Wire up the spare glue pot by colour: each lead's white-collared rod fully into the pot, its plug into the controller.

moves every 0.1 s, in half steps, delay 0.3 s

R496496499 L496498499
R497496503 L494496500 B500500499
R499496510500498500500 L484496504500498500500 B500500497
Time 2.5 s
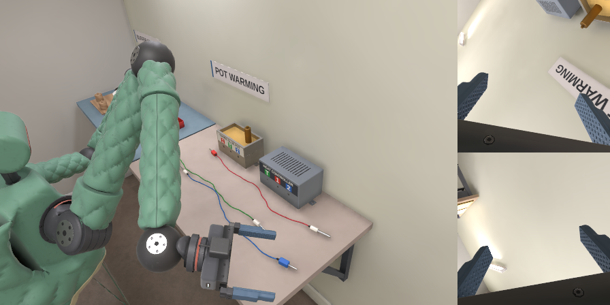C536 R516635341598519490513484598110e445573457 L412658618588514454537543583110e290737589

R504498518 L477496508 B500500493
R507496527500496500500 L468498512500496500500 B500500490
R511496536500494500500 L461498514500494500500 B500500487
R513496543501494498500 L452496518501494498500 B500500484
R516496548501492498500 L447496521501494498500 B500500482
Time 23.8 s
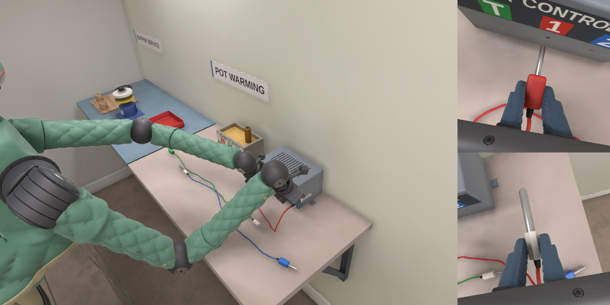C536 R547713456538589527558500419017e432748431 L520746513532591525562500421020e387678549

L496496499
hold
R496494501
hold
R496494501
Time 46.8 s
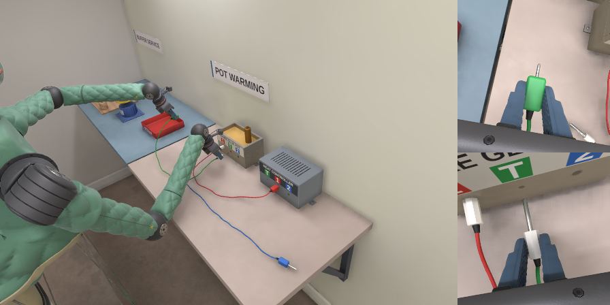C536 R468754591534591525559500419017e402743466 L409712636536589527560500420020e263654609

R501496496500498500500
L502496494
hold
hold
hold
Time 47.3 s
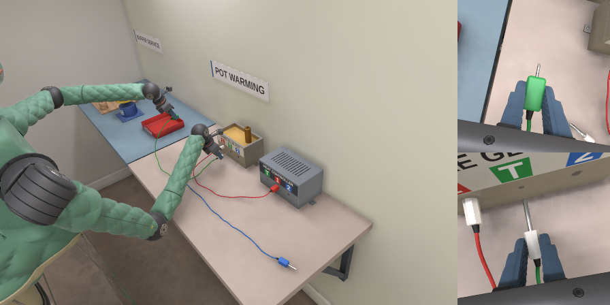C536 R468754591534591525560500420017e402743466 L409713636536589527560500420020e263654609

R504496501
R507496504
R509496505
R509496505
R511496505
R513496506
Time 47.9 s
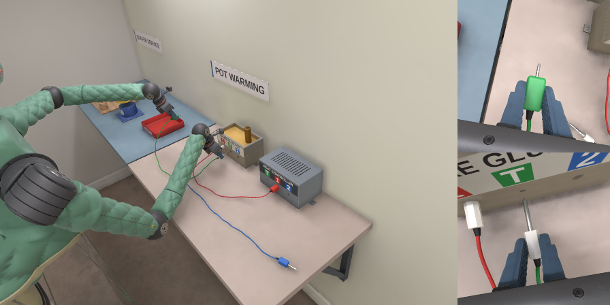C536 R469754592534591525560500420017e403743466 L409712636536589527560500420020e263654609

R518496509
R522496512
R525496515
R526496517
R526496517
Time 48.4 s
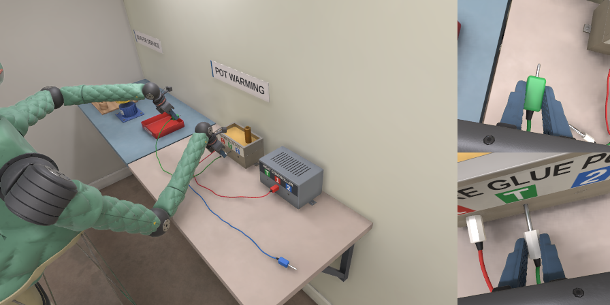C536 R473754595534591525560499420017e405741469 L409712636536589527560500420020e263654609

R526496517
R525498515
R520498512
hold
hold
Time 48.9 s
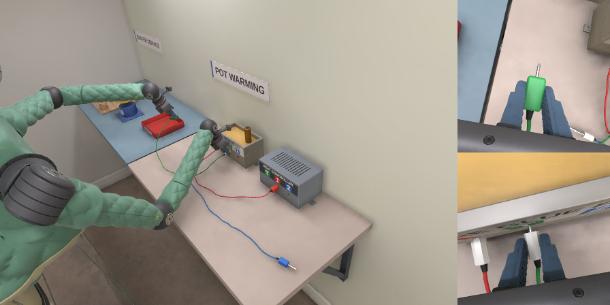C536 R478754598533591524560499420017e409736473 L408712635536589527560500420020e263654609

R502496499
R497496495
hold
hold
hold
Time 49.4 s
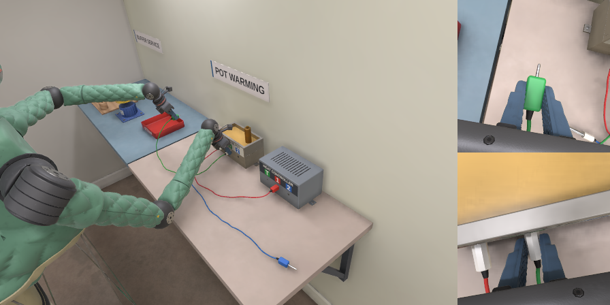C536 R479754599534591524560499420017e410735474 L409713636536589527560500420020e263654609

hold
hold
hold
R497496495502500501516
hold
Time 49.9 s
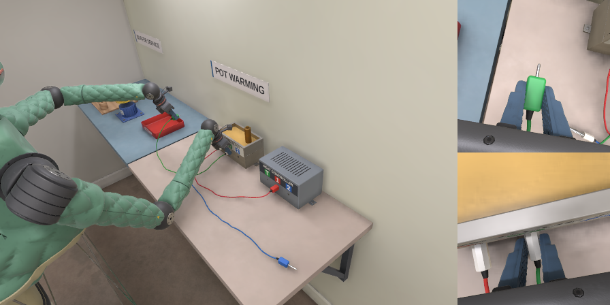C536 R479754599534591525560500420017e409736473 L409713636536589527560500420020e263654609

hold
hold
R499496496500500500513 L501498496
R492476492 L515498481
R484454481500502500500 L532500465
R489444456500506500500 L550502445
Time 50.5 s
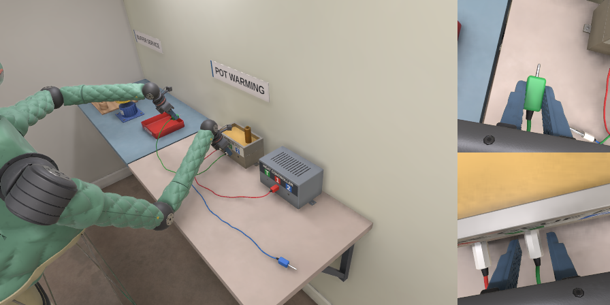C536 R479753599534590526560500420033e409736473 L409712636536589527560500420020e263654609

R503448426500512500500 L562504430
R518460403500518500500 L574506418
R527476391500522500500e507524458 L574508416
R532486388500524500500e508524456 L572510416
R532490388498526499500e505524458 L572510416
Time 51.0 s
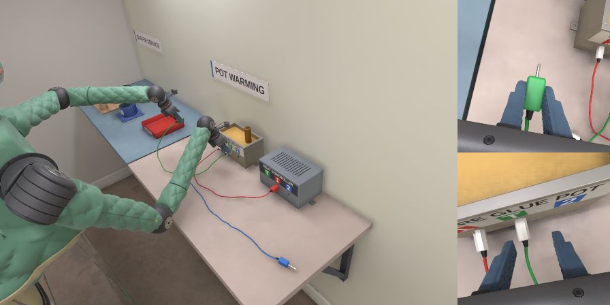C536 R476745593535590524557500418046e407740469 L417714628536589527560500420020e273657610

R532494388498526499500 L572512416
R536496390500524500500 L570512417
R536498390500524500500 L570510415
R536498388500524500500 L573510414
R536500390498524501500 L573512414
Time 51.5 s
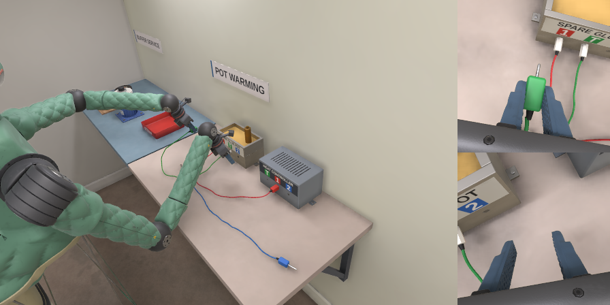C536 R484740561540590516537500407046e407748455 L439717603536589527560500420020e294662608

R536502390498524499500 L570514415
R535502391500524500500e510514455 L570516417
R536502390500524500500 L571518413
R537504392498524499500 L572518416
R535504393498524499500 L571518420
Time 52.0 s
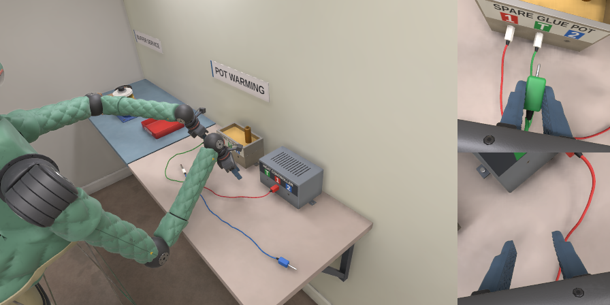C536 R493740535542591508518500402046e405755441 L456721583536589527560500420020e318666603

R536506390500524500500 L571522420
R536504390500524500500 L571524420e590524443
R533506391498524499500 L573526420e592528436
R533506393498524499500 L573528422e589528433
R535508393500524500500 L573532429e585524430
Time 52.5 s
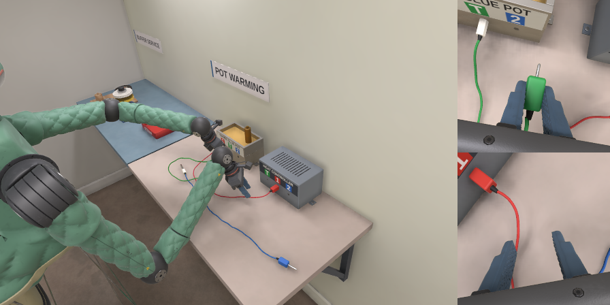C536 R504742502542591497493500400046e405759427 L478728558536589527560500420020e342671592

R534506395501524498500 L572534432e584522425
R532508397498524499500 L572540441e577524421
R530510394498524499500 L570550448e574526418
R532510395500524500500 L562550463e564524424
R531514401500524500500 L548544482e548522436
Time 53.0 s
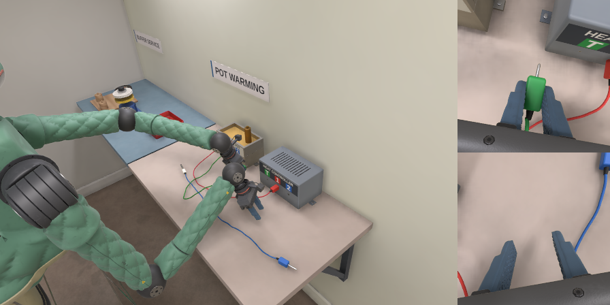C536 R513744475541591489473500404046e405761415 L497736540535590527560500420020e364676574

R525512414499522498500 L532536496e534518451
R520510425499522498500 L520528503e525516461
R513508443500518500500 L509514506
R508506463500512500500 L503506505
R504504478498508499500
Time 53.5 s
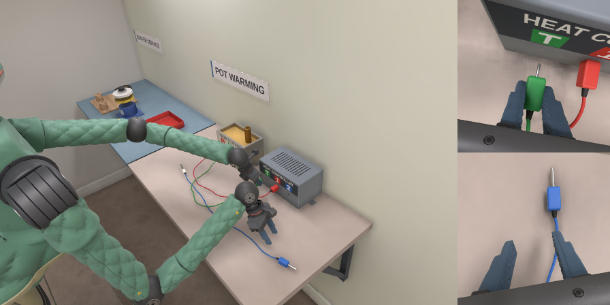C536 R523749445537591479450500413046e405762406 L516751529535590527560500420020e378682558

R501502488 L498498501
R499500496
hold
hold
hold
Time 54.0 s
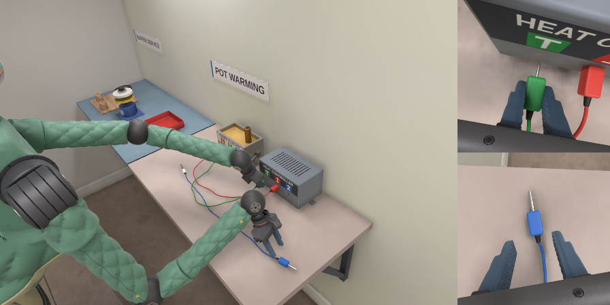C536 R526751435534590475441500419046e405762404 L517753530536589527560500420020e379683556

hold
L496496501
R495494503 L493496502
R493494502 L493496504
hold
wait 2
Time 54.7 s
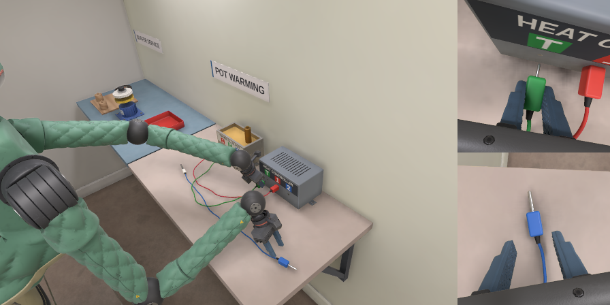C536 R526751436535590475441500419046e405762404 L517753530536589527560500420020e379683556

L502496501
L506496502
R498496501 L507496504
L506494508
L508494510500500500500
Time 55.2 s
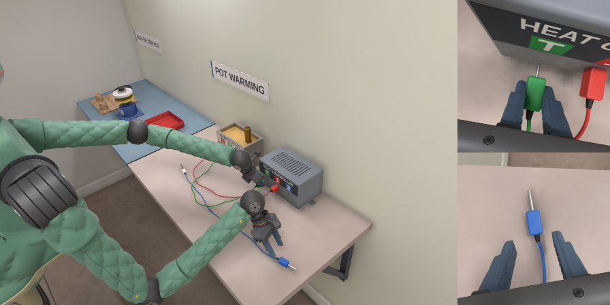C536 R526751436535590475441500419046e405762404 L518753531536589527560500420020e379683556

L511496511
L515496512
L517496515
R498498499 L517496515
L517496515
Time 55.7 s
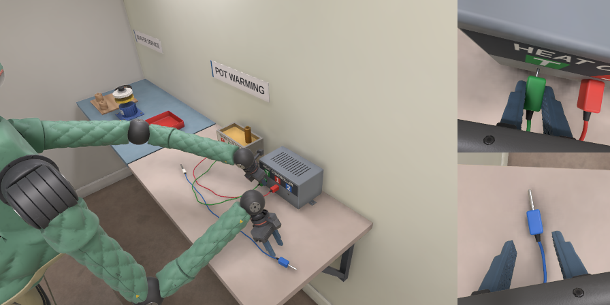C536 R526751436535590475441500419046e405762405 L521753533535590527560500420020e381682554

hold
hold
hold
L503496505
L496496499
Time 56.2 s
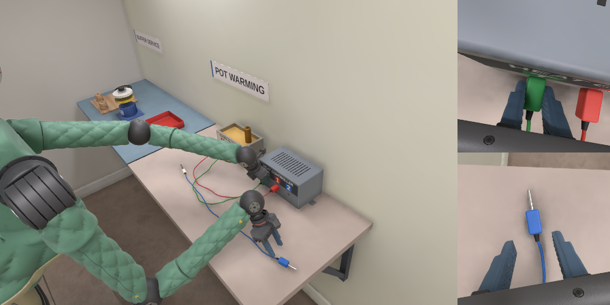C536 R525751436535590475441500419046e405762405 L523753535534590526560501420020e383681552

L495496497
hold
hold
hold
L494496498500500500513
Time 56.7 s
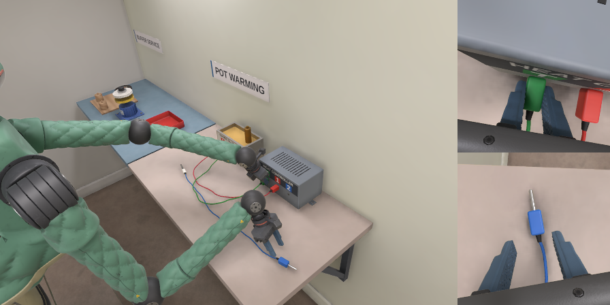C536 R526752436534590475441500419046e405762405 L523753535535590527560500420020e382681553

hold
hold
hold
L494492498500500500513
L488472493
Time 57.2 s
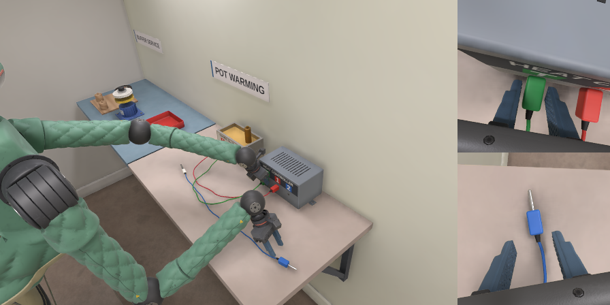C536 R526752436535590475441500419046e405762404 L523753534535590527560500420033e382681553

L475450487e495492511
L452442493500490500500e480492528
L426446505500478500500e469496539
L409460523500470500500e456502546
L398474535500464500500e448508548
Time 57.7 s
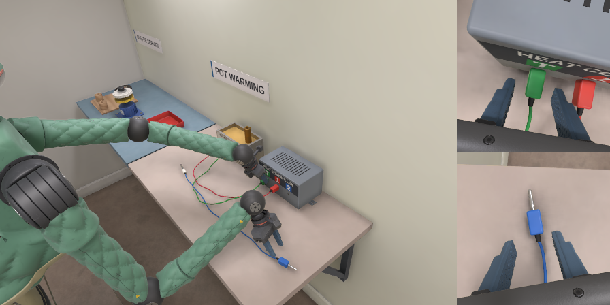C536 R526752436535590475441500419046e405762404 L519747533535590527561500421046e380679556

L392488541498462501500e444516545
L393496544499462502500e443520541
L395500544500462500500e443522536
L393504544500460500500e439524535
L393506544499460502500e440522531
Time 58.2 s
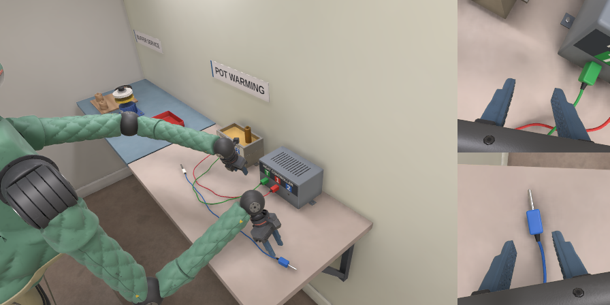C536 R526751436535590475441500419046e405762404 L493739541526590536582500442046e366680571

L392510548499460502500e436524530
L394510546499462502500e436518530
L394512546499460502500e440492538
L397512545500462500500e441488536
L396514549500460500500e438482537
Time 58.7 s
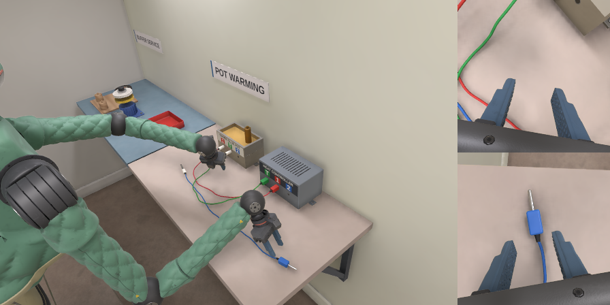C536 R526751436535590475441500419046e405762404 L465741553511590543597500475046e347685583

L397520545499462502500e442484532
L399518543499462502500e437496527
L410522536498462501500e445504518
L430518529500466500500e464488517
L451512520500474500500e480486511
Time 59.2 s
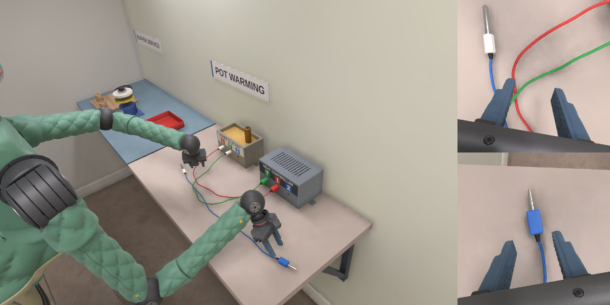C536 R526751436535590475441500419046e405762404 L438746566495590544599500511046e328682593

L465510513500480500500
L478508506499488502500
L487504503500494500500
L491500502
hold
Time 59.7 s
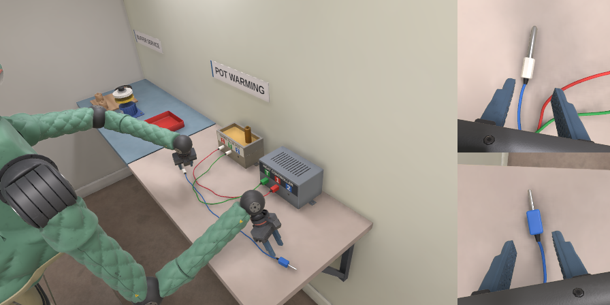C536 R526751436535590475441500419046e405762404 L424751572485590541594500535046e317681598

hold
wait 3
L501498498
hold
hold
hold
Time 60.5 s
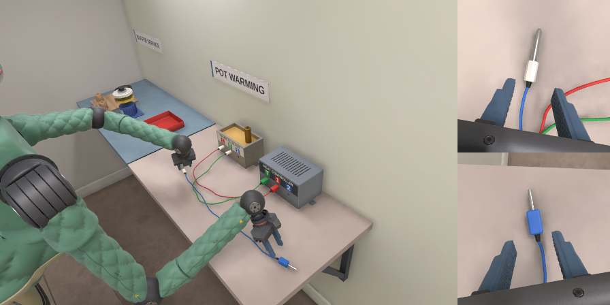C536 R526751436535590475441500419046e405762404 L422751572484590540593500537046e316681598

R505512491500502500490 L490512508500500500487
R513528483 L483528516
R517538482500502500500e506500491 L480540520500498500500
R517540482502504499500e506500493 L482542520
R514536485 L488536515
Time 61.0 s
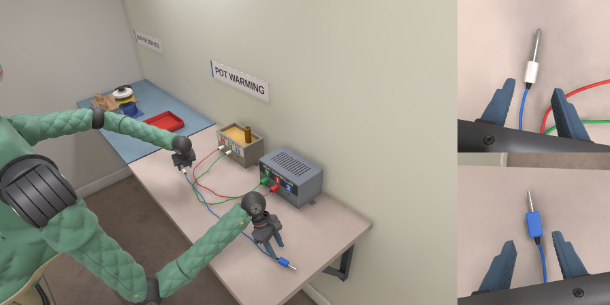C536 R526753435534590474441500419046e405762404 L422753573484590540593500537046e315682598

R509524490500502500500 L493524512
R503514495 L494514507
R501506498 L495506503
hold
L498498499
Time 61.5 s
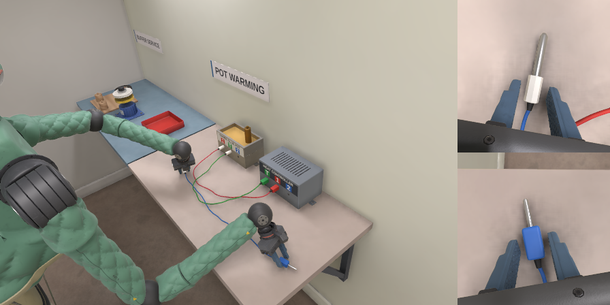C536 R531763431534591474439500421036e404763402 L419763578483590540592500538033e312685598

R498496499500500500464 L498498499500500500467
hold
hold
hold
hold
hold
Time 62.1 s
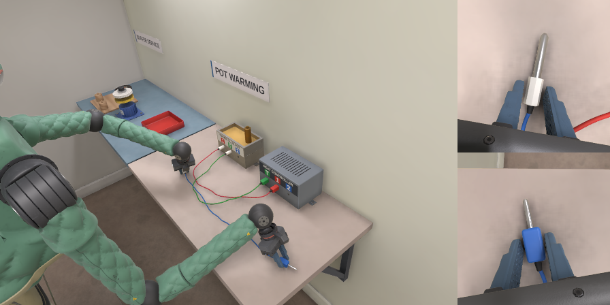C536 R531764431533591474439500421021e404763402 L418764578483590540592501538018e312685597

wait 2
R496474499 L498474499
R496450501 L496450499500502500500
R497438512501490498500 L498440493500510500500
R495438526500480500500 L500442485500520500500
R490446545500470500500 L516446479500530500500
R488456561500464500500e527492501 L535450476500536500500
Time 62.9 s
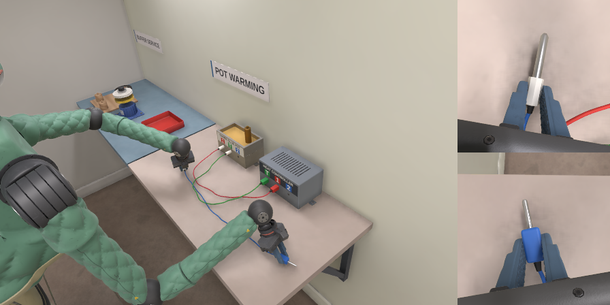C536 R531758431534591474439500420020e406762402 L418758578484590540593500537017e311683599

R488472569500464500500e522494502 L551466479500536500500
R490480574500462500500 L563476482500538500500
R490488576502462501500 L566488485500538500500
R489490578502462501500 L566492487499538498500
R489494578500464500500 L565498489499538498500
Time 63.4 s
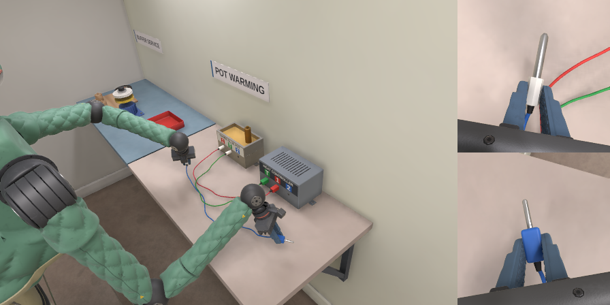C536 R529747446540590485466500406020e411761401 L427746573496590543600501507017e315675601

R489496578500462500500 L568500493501538498500
R492500577502462501500 L565504497500538500500
R496502578502462501500 L565506497500538500500
R498506578502464501500 L564508501501536498500
R500508577502464501500 L563512505501538498500
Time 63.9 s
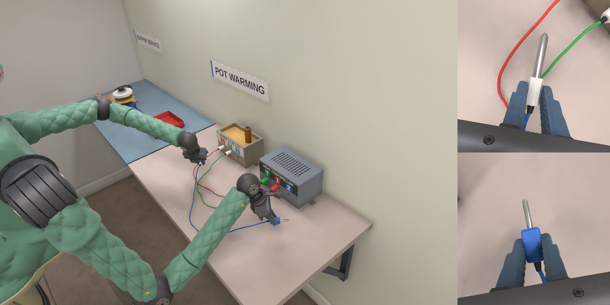C536 R527746468542591500502499400020e415760403 L447746570512590542596501471017e326670599

R504510576501462498500 L561516510500538500500
R510512571501462498500 L558516514498538499500
R515514560502464501500 L550512515499536498500
R514514547502466501500 L540510515501534498500
R513508530500474500500 L525508509501526498500
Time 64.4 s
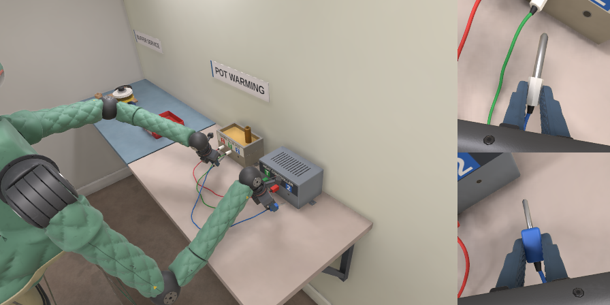C536 R529749489540591515536500407020e421757406 L465750571525590535579501439017e335668596

R512504518500482500500 L516504509501520498500
R506502510500488500500 L507502506500512500500
R500500506 L501500502500506500500
R499496502502498499500
L498496501
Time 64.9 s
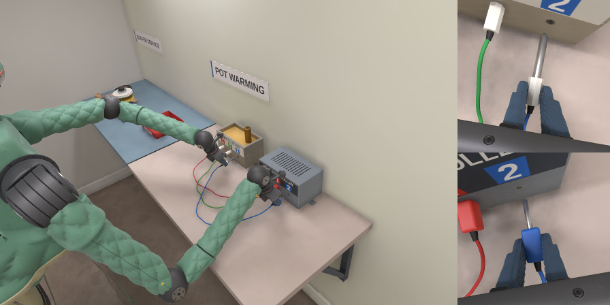C536 R533753499534591524558500419020e428754407 L474753575534590527561500421017e338668594

R498496499500500500500
hold
hold
R501498502 L501498502
R505496505 L505498505
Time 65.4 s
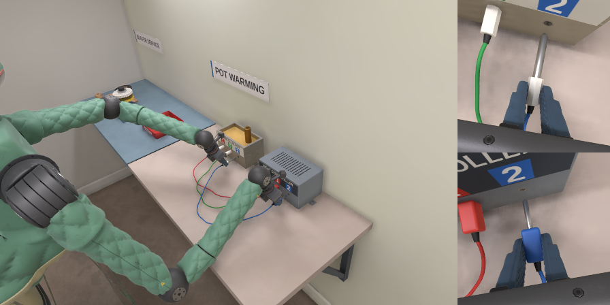C536 R533753500534591526560500420020e429754407 L475754575535590526560500420017e339667594

R507496506 L506496508
R507496506 L506496508
R505496505 L508496508
R505494505 L510496509
R508496508 L513496512
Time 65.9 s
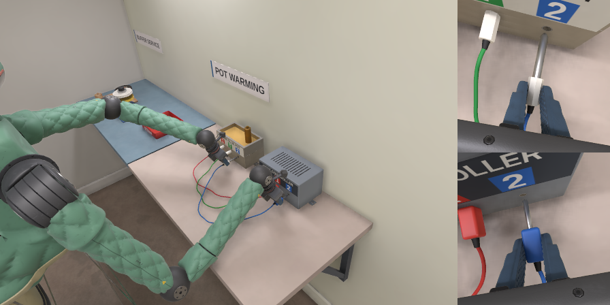C536 R535754501534591525559500420020e430753408 L476754576535590526560500420017e340667594

R513496512 L517496515
R517496513 L522496518
R519496515 L525496521
R519496515 L525496521
R521496516 L525496521
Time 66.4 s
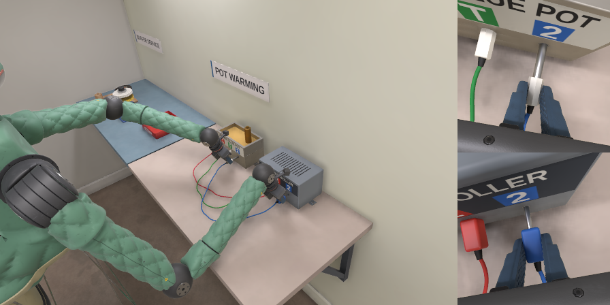C536 R538754503534591526560500420020e432752410 L481754580535590526560500420017e342667592

R521496516501500498500 L523496521
R523496516 L522496518
R519498515501500496500 L517496515
R515498512 L511496511
L508496508
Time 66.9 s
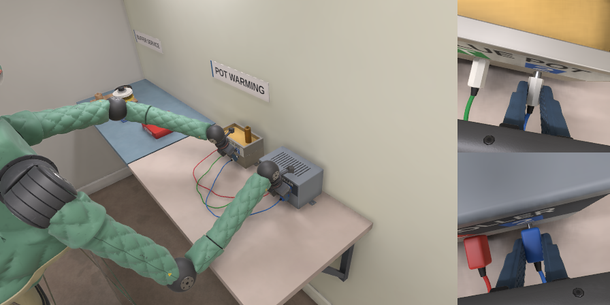C536 R542753506533591525560500420020e436749414 L487754584534590526560500420017e348667589

hold
hold
R503496505 L501496502
R496496499 L494496498
R494496498
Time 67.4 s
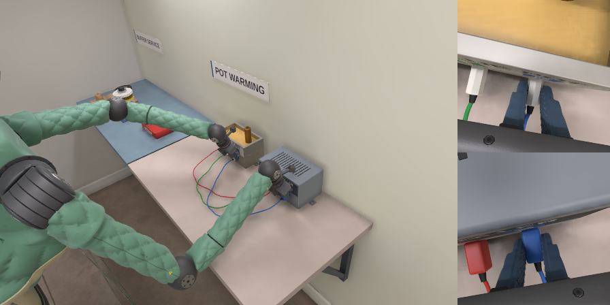C536 R543754507533591524560500420020e438748415 L489754586534591526560501420017e350668588

L494496498
R496496499
hold
R496496499501500498513 L494496498500500500517
hold
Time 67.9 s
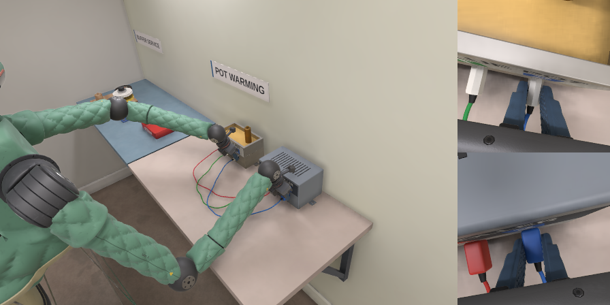C536 R543754507533591525560500420020e437749414 L489754586534590526560500420017e349667589

hold
hold
R497492497500500500513 L497492497500500500512
R488472493 L488472491
R479448486 L477448484e490492508
R467430477 L464430478e481484516
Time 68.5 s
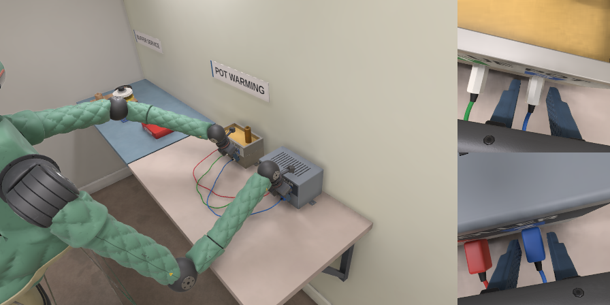C536 R543754507534591525560500420033e436749413 L488754586534590526560500420034e348667589

R458426470 L456430472e476478519
R455432467 L455436467e479476517
R458446470 L460448471
R469464477500500500500 L469464477
R479476486 L479474484500500500500
